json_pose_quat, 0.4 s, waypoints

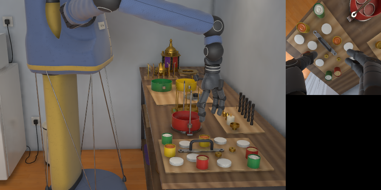R 777 -584 172, 0 1 -100, 52 85 1, 88, tips 0 -61 177, 15 50 178, -15 49 178. Base. Camera 753 -2024 677, -17 94 -29, 98 18 0
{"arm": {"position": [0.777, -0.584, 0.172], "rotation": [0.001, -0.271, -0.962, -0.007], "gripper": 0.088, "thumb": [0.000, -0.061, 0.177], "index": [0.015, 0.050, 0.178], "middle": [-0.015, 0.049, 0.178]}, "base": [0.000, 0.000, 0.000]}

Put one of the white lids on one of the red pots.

{"arm": {"position": [0.817, -0.670, 0.124], "rotation": [-0.005, -0.272, -0.962, -0.004], "gripper": 0.070, "thumb": [0.000, -0.046, 0.177], "index": [0.015, 0.044, 0.178], "middle": [-0.015, 0.045, 0.178]}}
